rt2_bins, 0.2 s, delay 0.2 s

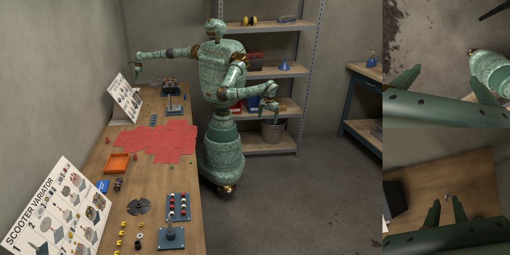R 396 -759 107, 22 -14 -97, -56 -83 -1, 26. L 154 573 83, 0 0 -100, 0 -100 0, 110. Base. Camera 1438 1523 832, -52 -72 -46, -80 60 -4

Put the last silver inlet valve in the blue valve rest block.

0 128 128 119 128 128 128 194 128 128 128 128 128 128 0 128 128 128
